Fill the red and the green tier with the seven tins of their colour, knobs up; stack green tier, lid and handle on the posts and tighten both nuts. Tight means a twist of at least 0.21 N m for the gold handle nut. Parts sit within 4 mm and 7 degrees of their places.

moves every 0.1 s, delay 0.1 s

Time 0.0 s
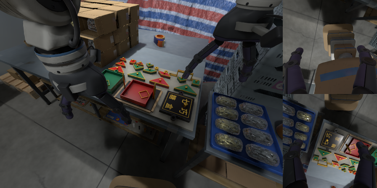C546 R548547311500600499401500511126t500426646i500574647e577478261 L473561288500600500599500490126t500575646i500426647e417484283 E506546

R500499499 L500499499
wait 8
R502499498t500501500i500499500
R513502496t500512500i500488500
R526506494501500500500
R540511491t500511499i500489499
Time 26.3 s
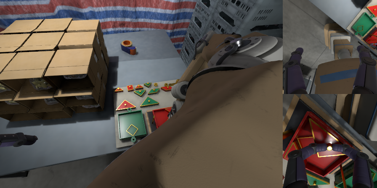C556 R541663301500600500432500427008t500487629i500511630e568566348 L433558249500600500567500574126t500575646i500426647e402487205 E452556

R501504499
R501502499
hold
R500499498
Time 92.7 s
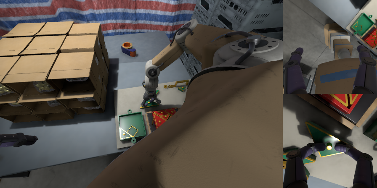C556 R514674346500600500421500439016t500484630i500517630e547560354 L434558249500600500567500574126t500575646i500426647e402487204 E452556

Rt500502500i500495500
Rt500503500i500495500
Rt500499499i500498499
Rt500502498i500495497
Rt500504496i500492494
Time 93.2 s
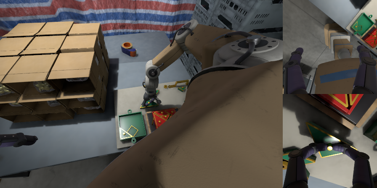C556 R514674346500600500421500439010t500486630i500512631e548560354 L434558249500600500567500574126t500575646i500426647e402487204 E452556

Ri500492495
R500497499t500506497i500491496
R500485499
R499472499501499500500
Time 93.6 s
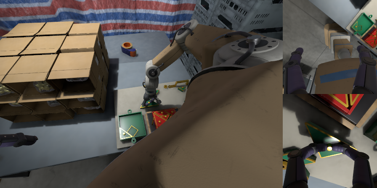C556 R514673346500600500421500439008t500487629i500511630e548560354 L434558249500600500567500574126t500575646i500426647e402487204 E452556

R499467497500492500500
R498468493500483500500i500491495
R493475483500472500500
R488481472500464499500e481491503
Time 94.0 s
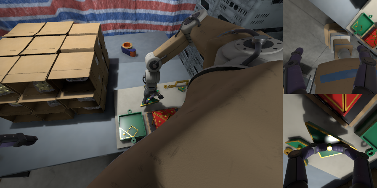C556 R513661344499600501432500426007t500487629i500511630e551554356 L434558249500600500567500574126t500575646i500426647e402487204 E452556

R484489463500459499500e469498501
R482495457500454499500e463503499
R481498455500452500500e457507494
R481499455500453500500
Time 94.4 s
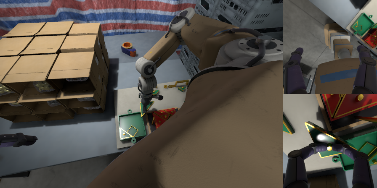C556 R506657329500600500489500401007t500487629i500511630e541552356 L434558249500600500567500574126t500575646i500426647e403487204 E452556

R482500456500454500500
R484501459500457500500
R487506469500467500500
R492511481500479500500
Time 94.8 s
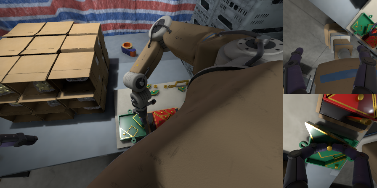C556 R499658312500600500551500414007t500487629i500511630e522556352 L434558249500600500567500574126t500575646i500426647e403487205 E452556

R497508492500491500500
R500502497
R501499499
hold
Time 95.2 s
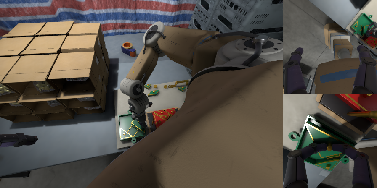C556 R497661309500600500561500421007t500487629i500511630e517560348 L434558249500600500567500574126t500575646i500426647e403487205 E452556

hold
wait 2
R501499500
hold
hold
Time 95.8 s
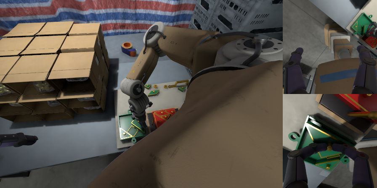C556 R497661309500600500561500421007t500487629i500511630e517560349 L434558249500600500567500574126t500575646i500426647e403487205 E452556

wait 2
R501501499
R501502499500501500500
R501503499
R500502499
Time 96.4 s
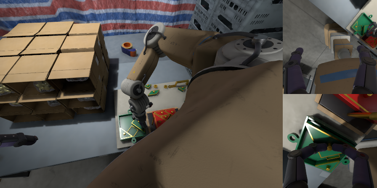C556 R498662309500600500560500420007t500487629i500511630e518560348 L434558249500600500567500574126t500575646i500426647e403487205 E452556

R501503500
R501504500
R502504499
R502504499
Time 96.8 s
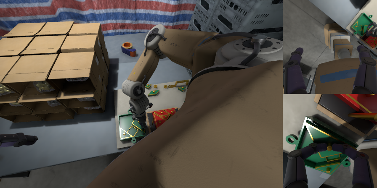C556 R498665309500600500560500420007t500487629i500511630e518562348 L434558249500600500567500574126t500575646i500426647e403487205 E452556

R501504499
R501504499
R501504499
R501504499
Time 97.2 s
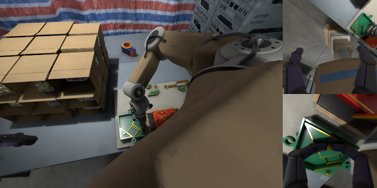C556 R498667309500600500560500420007t500487629i500511630e519563348 L434558249500600500567500574126t500575646i500426647e403487205 E452556

R500504499e506508499
R500503499
hold
hold
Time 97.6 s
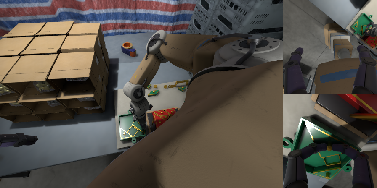C556 R498669309500600500560500420008t500487629i500511630e520566347 L434558249500600500567500574126t500575646i500426647e403487205 E452556

Rt500504499i500492496
Rt500502499i500497498
Rt500499500i500501500
Rt500497500i500503500
Rt500495500i500505500
Rt500494500i500507500
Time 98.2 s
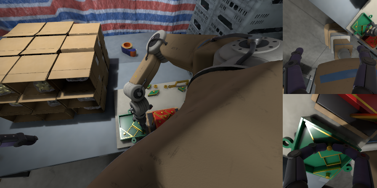C556 R498669309500600500560500420011t500485630i500513630e520566347 L434558249500600500567500574126t500575646i500426647e403487205 E452556

Rt500496500
Rt500499500
R501498500i500501500
R502490502500503500500
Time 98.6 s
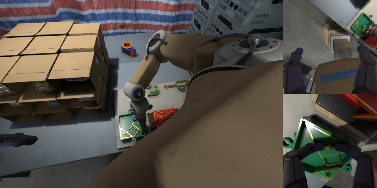C556 R498669309500600500560500420022t500480630i500519630e520566347 L434558249500600500567500574126t500575646i500426647e403487205 E452556

R504481506500507500500
R511482521500517500500
R519489538500528500500
R527495544500532500500
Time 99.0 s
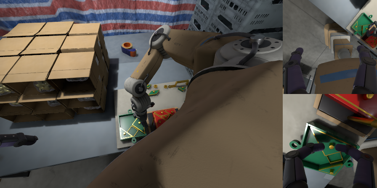C556 R499664311499600500554500416022t500481630i500519630e525562351 L434558249500600500567500574126t500575646i500426647e403487205 E452556

R532498542500532500500
R540499537500535500500
R548499532500537500500e558486502
R556498527500539500500
